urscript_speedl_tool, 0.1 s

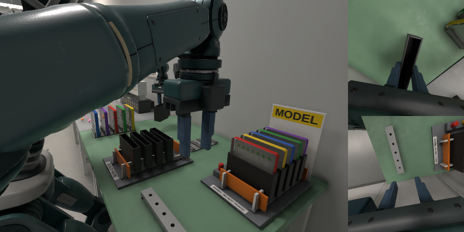R 42 144 295, 1 100 0, 83 0 55, 40. L -61 226 960, 0 100 0, -88 0 47, 24. Base. Camera 358, 0 28 96, 100 -1 0

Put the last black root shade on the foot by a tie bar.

speedl(in_tool([0.000, 0.000, 0.000, 0.00, 0.00, 0.00]), a=5) # right
rq_move(162) # right
speedl(in_tool([0.179, -0.109, -0.021, 0.00, -0.02, -0.64]), a=5) # left
rq_move(255) # left
set_base([0.000, 0.000, 0.00])
